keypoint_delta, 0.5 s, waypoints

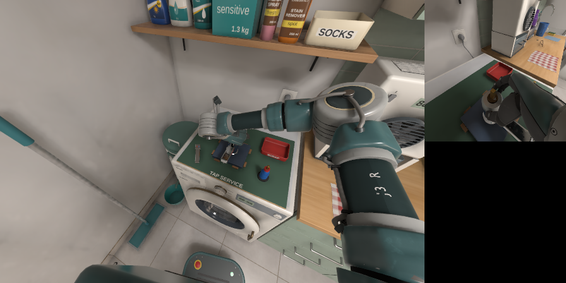R 102 466 451, 3 85 53, 100 1 -7, 46, tips 14 16 124, 24 77 126, 5 77 125, -10 41 57, -21 40 52. Base. Head 12 48. Camera 601, 0 75 66, 100 0 0

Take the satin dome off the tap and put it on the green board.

R500450500515500500486500502t505542486i498479495m500478493r499502498l500501499 B500500500
